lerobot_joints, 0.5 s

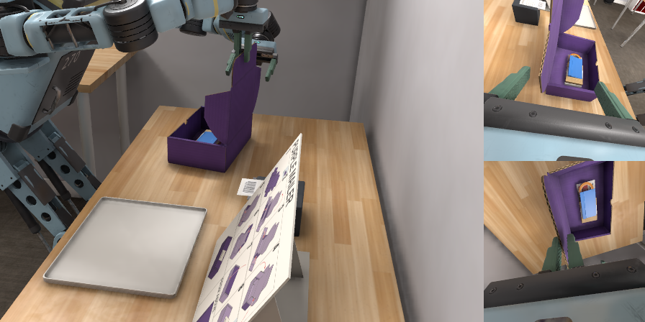R joints 128 15 -77 66 94 -105 -31, 597 -85 284, 1 7 -100, -99 12 0, 11. L joints 98 36 -64 75 -55 72 -68, 584 103 181, -11 -86 -50, -99 13 1, 110. Torso joints 384. Base. Camera 815 -1403 656, -14 88 -45, 98 18 4
{"right_j1.pos": 128.0, "right_j2.pos": 15.2, "right_j3.pos": -76.6, "right_j4.pos": 65.7, "right_j5.pos": 94.0, "right_j6.pos": -104.6, "right_j7.pos": -30.6, "right_grip.pos": 10, "left_j1.pos": 98.1, "left_j2.pos": 36.4, "left_j3.pos": -63.5, "left_j4.pos": 75.4, "left_j5.pos": -54.9, "left_j6.pos": 72.5, "left_j7.pos": -68.0, "left_grip.pos": 100, "t1.pos": 383.9, "forward.pos": 0.0, "left.pos": 0.0, "turn_left.pos": 0.0}

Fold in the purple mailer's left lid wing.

{"right_j1.pos": 127.7, "right_j2.pos": 15.3, "right_j3.pos": -76.7, "right_j4.pos": 66.1, "right_j5.pos": 93.8, "right_j6.pos": -104.4, "right_j7.pos": -30.5, "right_grip.pos": 0, "left_j1.pos": 96.3, "left_j2.pos": 40.4, "left_j3.pos": -63.2, "left_j4.pos": 83.5, "left_j5.pos": -55.4, "left_j6.pos": 69.1, "left_j7.pos": -64.6, "left_grip.pos": 100, "t1.pos": 383.8, "forward.pos": 0.0, "left.pos": 0.1, "turn_left.pos": 0.0}
